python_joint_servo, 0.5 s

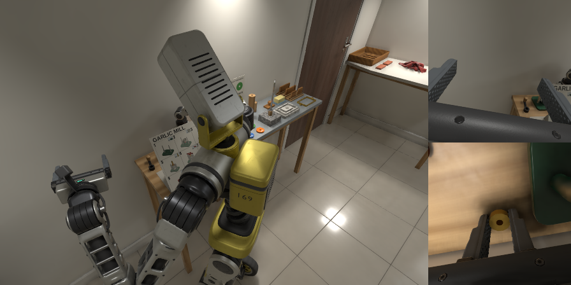R joints 85 54 -124 67 100 -51 39, 488 -438 15, 7 -3 -100, 45 89 0, 26. L joints 18 31 28 143 -104 76 -6, 396 219 439, 79 -62 -7, -62 -78 -8, 110. Torso joints 479. Base. Camera -168 489 898, 33 -70 -63, -91 -41 -3
right.servo_j([1.492, 0.942, -2.162, 1.176, 1.752, -0.894, 0.674])
right.gripper.move(0.026)
left.servo_j([0.321, 0.545, 0.480, 2.493, -1.807, 1.333, -0.098])
left.gripper.move(0.110)
torso.move(0.479)
base.move(0.000, 0.000, 0.000)

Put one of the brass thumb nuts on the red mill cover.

right.servo_j([1.547, 0.976, -2.156, 1.230, 1.728, -0.943, 0.694])
right.gripper.move(0.000)
